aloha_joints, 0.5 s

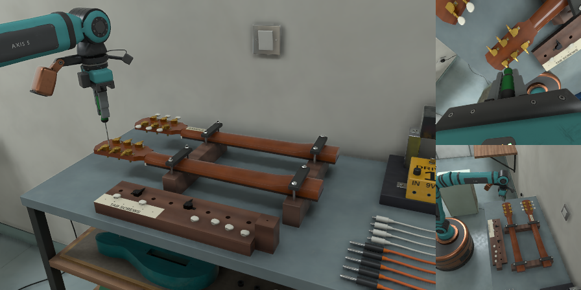R joints 13 9 79 0 92 -161, 727 -154 198, 0 1 -100, -53 -85 -1, 20. Base. Camera -72 -845 555, 83 37 -42, 39 -92 -4
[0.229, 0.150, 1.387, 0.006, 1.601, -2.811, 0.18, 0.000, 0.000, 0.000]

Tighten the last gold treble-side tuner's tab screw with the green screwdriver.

[0.229, 0.147, 1.398, 0.005, 1.592, -2.810, 0.00, 0.000, 0.000, 0.000]
